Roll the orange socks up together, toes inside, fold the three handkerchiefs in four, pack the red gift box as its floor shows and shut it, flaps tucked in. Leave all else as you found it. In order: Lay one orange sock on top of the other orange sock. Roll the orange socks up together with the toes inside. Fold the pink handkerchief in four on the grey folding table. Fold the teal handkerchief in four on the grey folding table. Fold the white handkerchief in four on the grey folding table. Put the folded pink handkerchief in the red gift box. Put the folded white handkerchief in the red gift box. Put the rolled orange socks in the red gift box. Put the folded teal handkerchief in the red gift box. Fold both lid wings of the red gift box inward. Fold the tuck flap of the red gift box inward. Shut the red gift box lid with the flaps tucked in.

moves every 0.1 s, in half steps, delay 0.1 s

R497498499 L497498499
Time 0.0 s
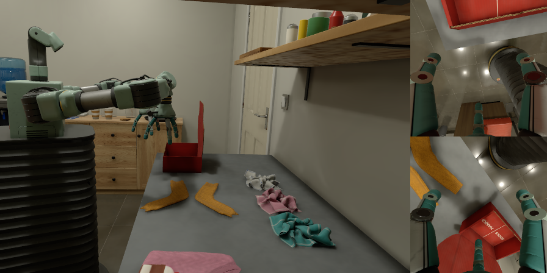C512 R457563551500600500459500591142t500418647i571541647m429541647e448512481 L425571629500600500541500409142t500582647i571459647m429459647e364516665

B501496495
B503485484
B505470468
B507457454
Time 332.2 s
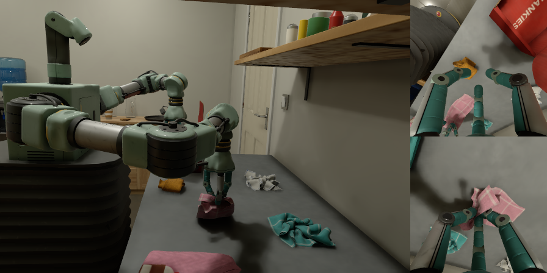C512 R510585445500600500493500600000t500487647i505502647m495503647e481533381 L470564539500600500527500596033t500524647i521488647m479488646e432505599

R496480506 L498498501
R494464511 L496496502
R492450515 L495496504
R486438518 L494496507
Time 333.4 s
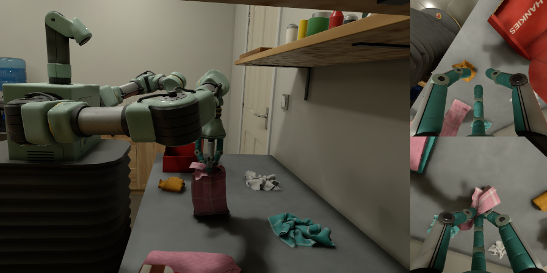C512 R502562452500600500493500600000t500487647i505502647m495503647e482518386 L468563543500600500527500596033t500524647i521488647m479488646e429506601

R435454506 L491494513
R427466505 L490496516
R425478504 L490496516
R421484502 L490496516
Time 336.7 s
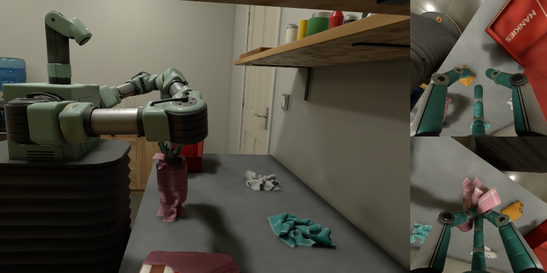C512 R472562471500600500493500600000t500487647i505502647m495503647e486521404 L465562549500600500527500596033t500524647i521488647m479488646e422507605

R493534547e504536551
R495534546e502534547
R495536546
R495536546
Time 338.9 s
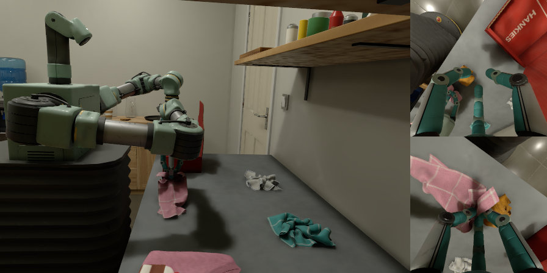C512 R470587502500600501493500600000t500487647i505502647m495503647e484539434 L465562549500600500527500596033t500524647i521488647m479488646e422507605

R501474469
R502464457
R504458447
R502452439500498500500
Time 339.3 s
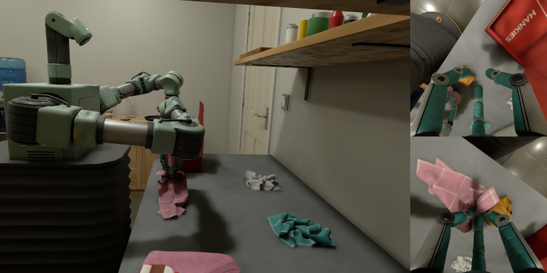C512 R471585498500600501493499600000t500487647i505502647m495503647e485538430 L465562549500600500527500596033t500524647i521488647m479488646e422507605

R502450435
R503450432
R503452432498500501500
R503452430
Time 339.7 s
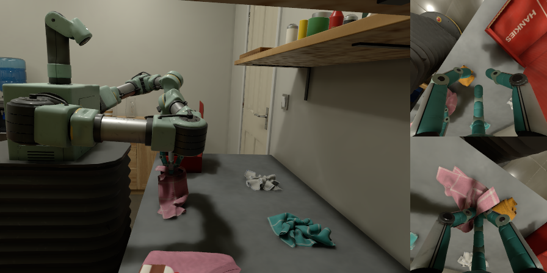C512 R471578489500600501492499600000t500487647i505502647m495503647e487533422 L465562549500600500527500596033t500524647i521488647m479488646e422507605

R503452430
R502454428
R504454428
R504456428
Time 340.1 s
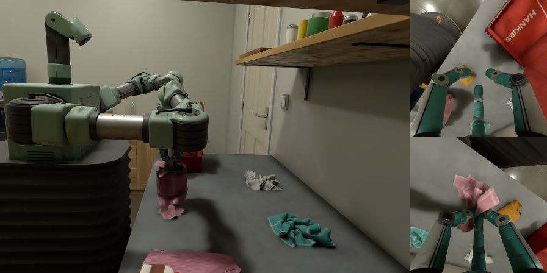C512 R472571479500600500493500600000t500487647i505502647m495503647e487528412 L465562549500600500527500596033t500524647i521488647m479488646e422507605

R504456428
R504456428
R504456428
R504454429
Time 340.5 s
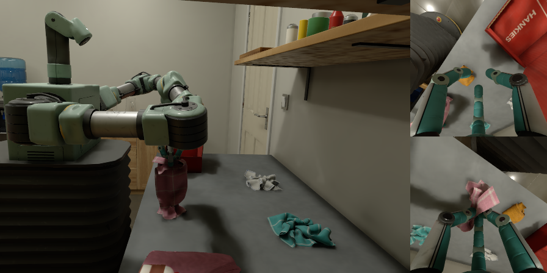C512 R473564468500600500493500600000t500487647i505502647m495503647e486523401 L465562549500600500527500596033t500524647i521488647m479488646e422507605

R504456429
R504456428
R503460426
R504464425
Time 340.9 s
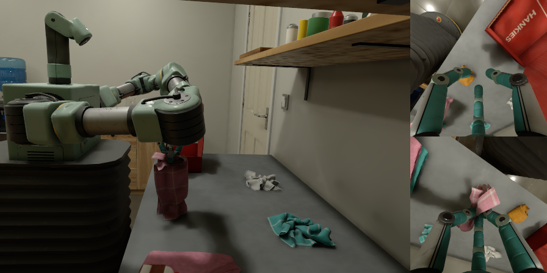C512 R474558458500600500493500600000t500487647i505502647m495503647e484518391 L465562549500600500527500596033t500524647i521488647m479488646e422507605

R505468422
R505474420
R504482419
R506490418
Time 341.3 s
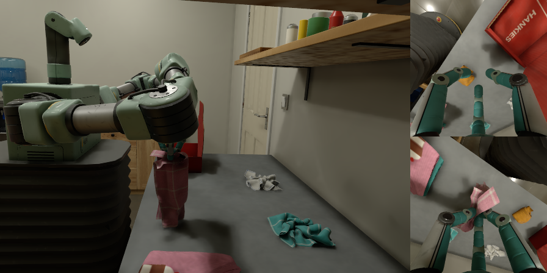C512 R475553445500600500493500600000t500487647i505502647m495503647e479515379 L465562549500600500527500596033t500524647i521488647m479488646e422507605

R505496416
R506500418
R505504420
R503510432
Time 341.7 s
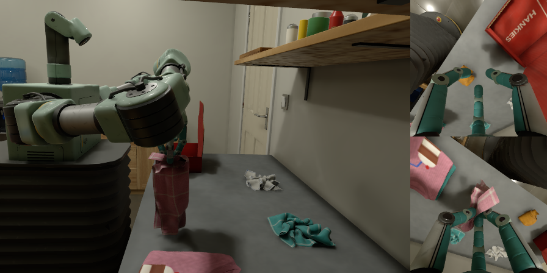C512 R476552433500600500493500600000t500487647i505502647m495503647e472514366 L465562549500600500527500596033t500524647i521488647m479488646e422507605

R500522467e484526470
R497534508e511532508
R495544542
R495546560
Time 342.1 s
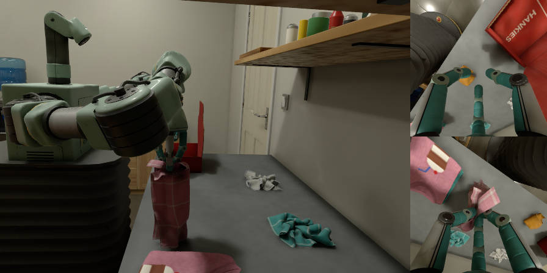C512 R476555426500600500493500600000t500487647i505502647m495503647e468517360 L465562549501600500527500596033t500524647i521488647m479488646e422507605

R493548565
R491546566
R490548564
R491548562
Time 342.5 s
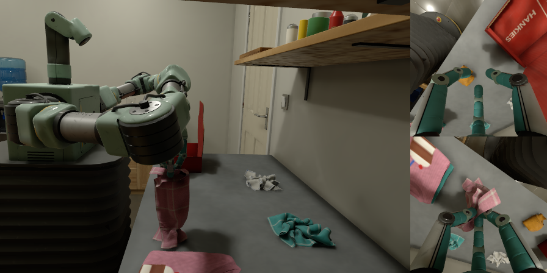C512 R476562435500600500493500600000t500487647i505502647m495503647e475522368 L465562549500600500527500596033t500524647i521488647m479488646e422507605

R492548563
R492546563
R490546564
R491544566
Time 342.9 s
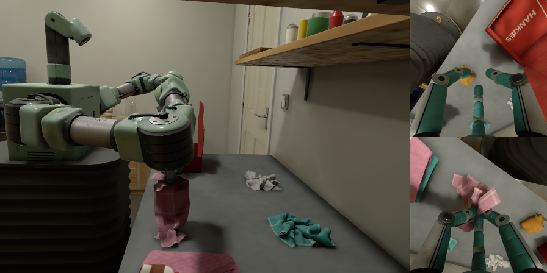C512 R475570445500600500493500600000t500487647i505502647m495503647e480528378 L465562549500600500527500596033t500524647i521488647m479488646e422507605

R491542566
R492540568
R492540568
R490538569
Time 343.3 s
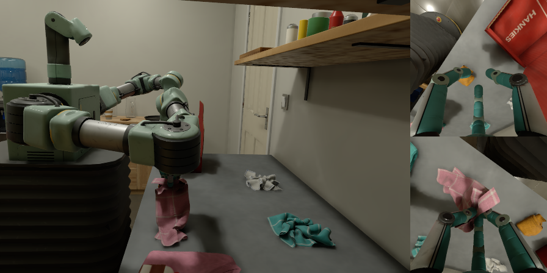C512 R474577456500600500493500600000t500487647i505502647m495503647e483533388 L465562549500600500527500596033t500524647i521488647m479488646e422507605

R490538569
R489534571
R490532573
R490526573
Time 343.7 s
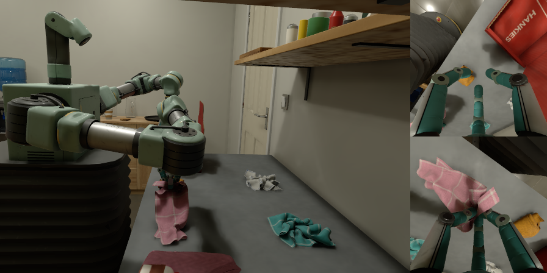C512 R473583467500600500493500600000t500487647i505502647m495503647e485538399 L465562549500600500527500596033t500524647i521488647m479488646e422507605

R491520575
R490514578
R490510578
R491508579
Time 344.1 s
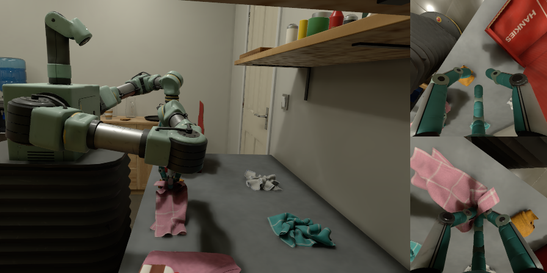C512 R472587479500600500493500600000t500487647i505502647m495503647e486541411 L465562549500600500527500596033t500524647i521488647m479488646e422507605

R491506579
R490504578
R490502573
R492502568
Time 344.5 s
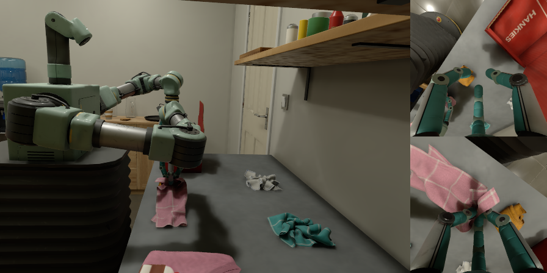C512 R471589491500600500493500600000t500487647i505502647m495503647e486541424 L465562549500600500527500596033t500524647i521488647m479488646e422507605

R493500556
R494498543
R495498527
hold
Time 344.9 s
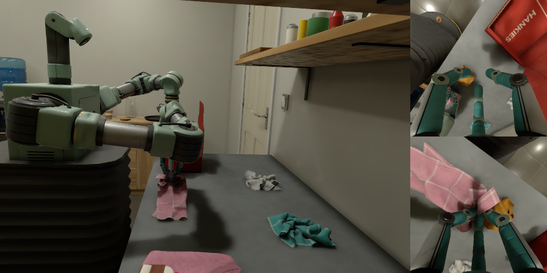C512 R470589501500600500493500600000t500487647i505502647m495503647e484541433 L465562549500600500527500596033t500524647i521488647m479488646e422507605

R497498504502500499500
hold
hold
hold
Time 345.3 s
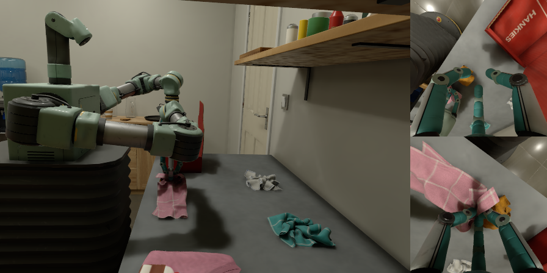C512 R470589503500600500493500600000t500487647i505502647m495503647e484541435 L465562549500600500527500596033t500524647i521488647m479488646e422507605

hold
R501496493
R502498486
R501500475
R502502466
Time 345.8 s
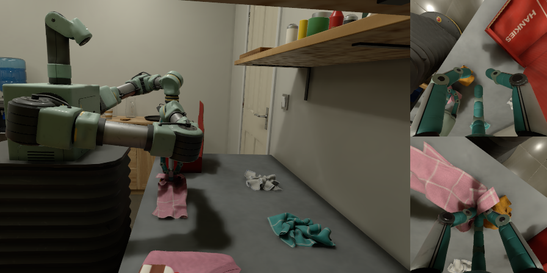C512 R470589502500600500493500600000t500487647i505502647m495503647e484541434 L465562549500600500527500596033t500524647i521488647m479488646e422507605

R503504459
R505508454
R505512454
R505518454
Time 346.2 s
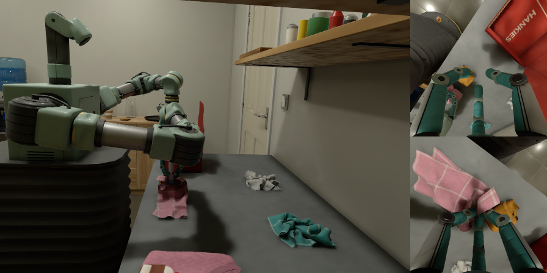C512 R471590496500600500493500600000t500487647i505502647m495503647e485542429 L465562549500600500527500596033t500524647i521488647m479488646e422507605

R503522454
R503524454
R501524455
R502524457
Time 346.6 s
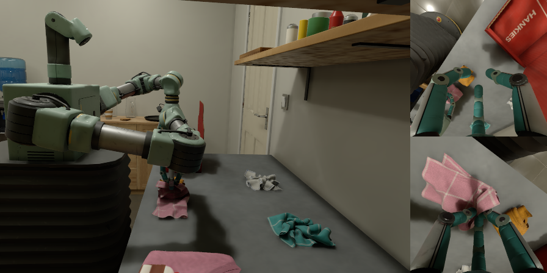C512 R472594489500600500493500600000t500487647i505502647m495503647e485544422 L465562549500600500527500596033t500524647i521488647m479488646e422507605

R504526456
R504526456
R503524454
R505520454
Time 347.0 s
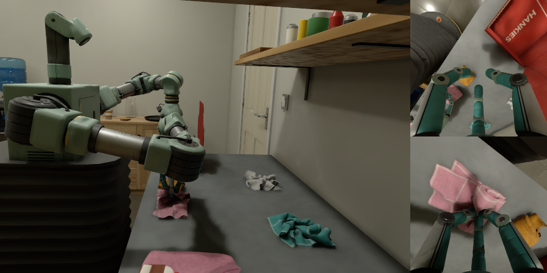C512 R472598484500600500493500600000t500487647i505502647m495503647e485547415 L465562549500600500527500596033t500524647i521488647m479488646e422507605

R505518454
R504516452
R502514453
R502510457
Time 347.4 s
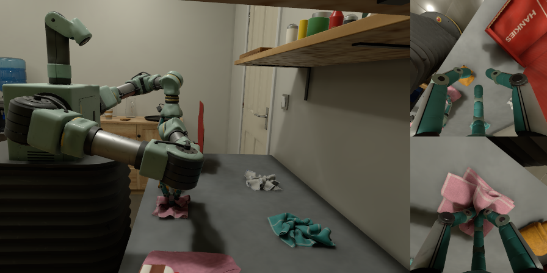C512 R473601477500600500493500600000t500487647i505502647m495503647e484550408 L465562549500600500527500596033t500524647i521488647m479488646e422507605

R501506464
R500504471
hold
R499500489
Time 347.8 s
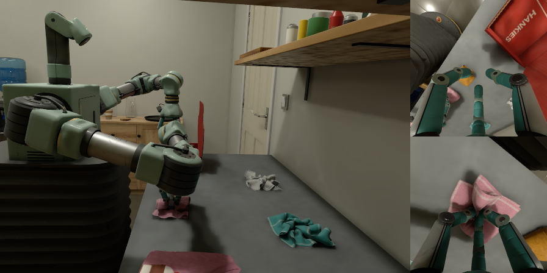C512 R474603471500600500493500600000t500487647i505502647m495503647e483550402 L465562549500600500527500596033t500524647i521488647m479488646e422507605

hold
hold
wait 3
Rt500495498
hold
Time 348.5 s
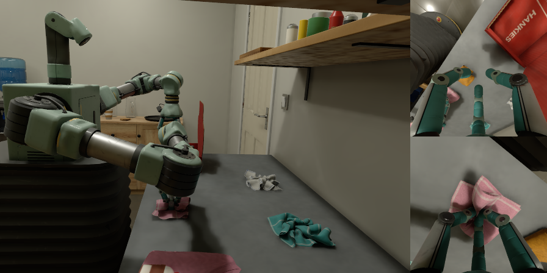C512 R474603470500600500493500600000t500487647i505502647m495503647e483551400 L465562549500600500527500596033t500524647i521488647m479488646e422507605

Rt500494499
Rt500491500
Rt500490500
Rt500490501
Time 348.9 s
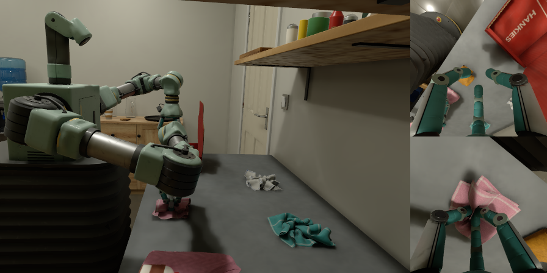C512 R474603470500600500493500600008t500478646i505495645m495496645e483551400 L465562549500600500527500596033t500524647i521488647m479488646e422507605

Rt500488501
Rt500488501
Rt500489500
Rt500491499
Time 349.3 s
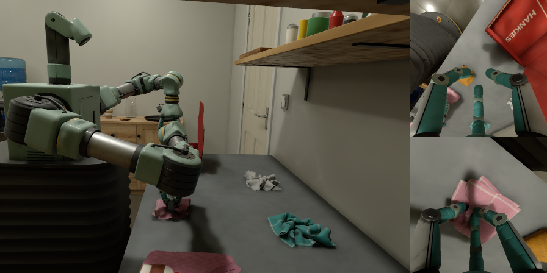C512 R474603470500600500493500600020t500462647i504493645m494494645e483551400 L465562549500600500527500596033t500524647i521488647m479488646e422507605

hold
Rt500497500
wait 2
R498492496
R498484492
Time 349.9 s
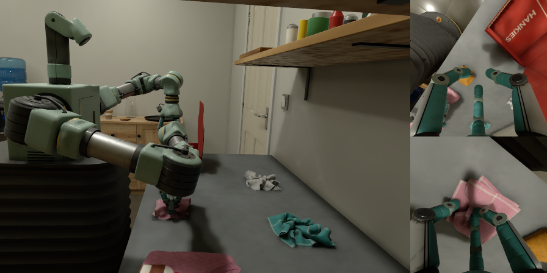C512 R474603470500600500493500600026t500453647i504493645m494494645e483551400 L465562549500600500527500596033t500524647i521488647m479488646e422507605

R499474489
R500466487499502498500
R504460485
R506454484
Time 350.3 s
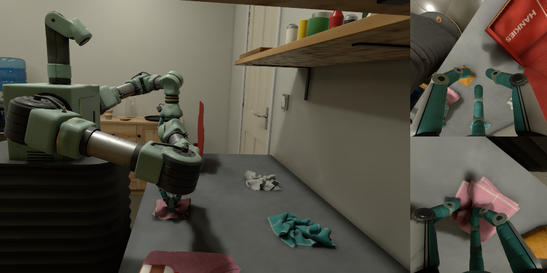C512 R474600469500600500493500600026t500453647i504493645m494494645e483549400 L465562549500600500527500596033t500524647i521488647m479488646e422507605

R512452483500500500500
R517452483
R522454485
R526456485
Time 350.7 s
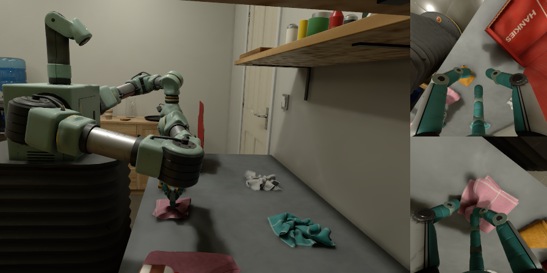C512 R476594467501600500493500600026t500453647i504493645m494494645e484544398 L465562549500600500527500596033t500524647i521488647m479488646e422507605

R528460489
R529466491
R525472493
R520480495
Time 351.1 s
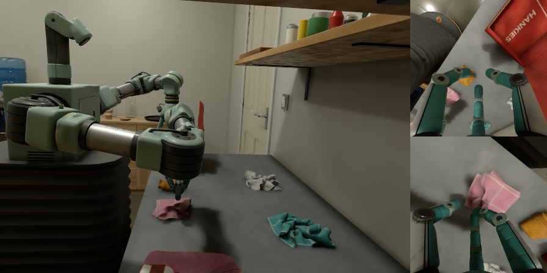C512 R480588465500600500493500600026t500453647i504493645m494494645e485539396 L465562549500600500527500596033t500524647i521488647m479488646e422507605

R511486495
R505492497
hold
hold
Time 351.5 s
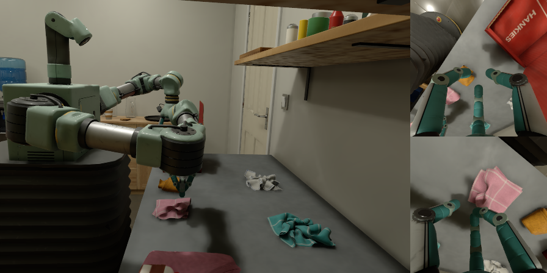C512 R483585464500600500493500600026t500453647i504493645m494494645e485536395 L465562549500600500527500596033t500524647i521488647m479488646e422507605

hold
R509494491499502498500t500517500i494504495m507503495
R520492482501506497500t500518500i519517502m482515501
R537488470502510495500i519517502m481515502
